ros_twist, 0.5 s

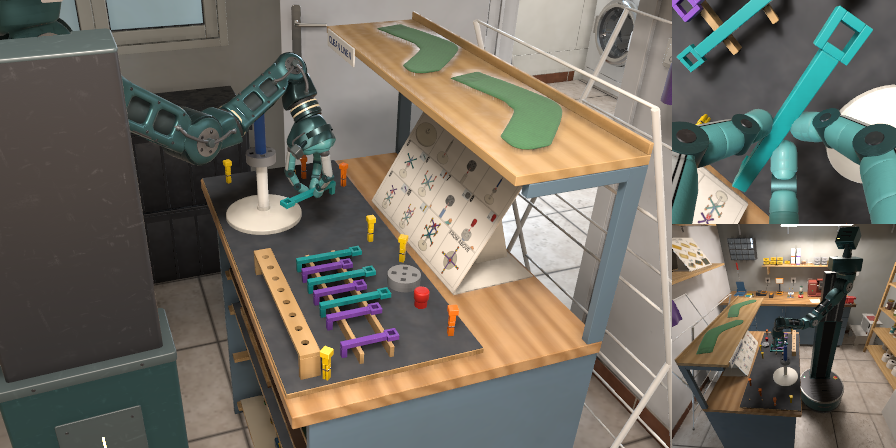R 280 -478 164, -1 1 -100, 92 38 -1, 13, tips 0 -17 153, 12 7 152, -12 7 152. Base. Camera -940 -52 834, 80 -32 -51, -36 -93 1

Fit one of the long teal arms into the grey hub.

twist: {linear: {x: 0.104, y: 0.075, z: 0.083}, angular: {x: 0.00, y: -0.02, z: 1.16}}
gripper: {position: 0.000}
thumb: {thumb_x: 0.000, thumb_y: 0.000, thumb_z: 0.000}
index: {index_x: 0.000, index_y: 0.000, index_z: 0.000}
middle: {middle_x: 0.000, middle_y: 0.000, middle_z: 0.000}
cmd_vel: {linear: {x: 0.000, y: 0.000}, angular: {z: 0.000}}
